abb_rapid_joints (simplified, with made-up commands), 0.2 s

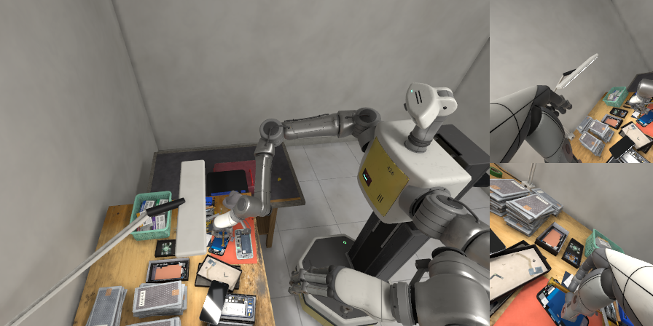R joints 78 28 -97 89 41 -67 104, 718 -6 102, -1 0 -100, 99 -13 -1, 0, tips 18 42 122, 19 60 123, 7 49 68, -11 46 60. L joints 104 119 -79 129 112 -43 8, 514 401 545, 33 -18 -93, -82 43 -38, 104, tips 9 10 133, 25 -112 135, 6 -113 135, -11 -113 131. Torso joints 723. Camera 701 577 1124, -9 -71 -70, -99 13 0
T_ROB_R: MoveAbsJ [78.4,28.3,-97.5,89.0,41.4,-66.5,103.7], v10, fine, tool0;
T_ROB_R: g_MoveTo 0.0;
T_ROB_R: Set_thumb [18.3,42.3,121.8];
T_ROB_R: Set_index [19.2,59.8,123.2];
T_ROB_R: Set_middle [6.9,48.7,67.5];
T_ROB_R: Set_ring [-11.4,46.4,60.4];
T_ROB_L: MoveAbsJ [104.2,118.9,-79.1,128.8,111.7,-42.9,8.5], v10, fine, tool0;
T_ROB_L: g_MoveTo 103.7;
T_ROB_L: Set_thumb [8.8,9.9,133.1];
T_ROB_L: Set_index [24.9,-112.5,134.8];
T_ROB_L: Set_middle [6.5,-112.6,135.3];
T_ROB_L: Set_ring [-11.4,-113.2,131.3];
Set_torso [722.8];

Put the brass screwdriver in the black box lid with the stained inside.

T_ROB_R: MoveAbsJ [79.3,27.0,-98.3,86.3,41.6,-59.1,96.4], v150, fine, tool0;
T_ROB_R: Set_thumb [18.2,49.4,119.2];
T_ROB_R: Set_index [20.0,52.9,119.9];
T_ROB_R: Set_middle [6.9,49.2,67.9];
T_ROB_R: Set_ring [-11.5,46.5,60.4];
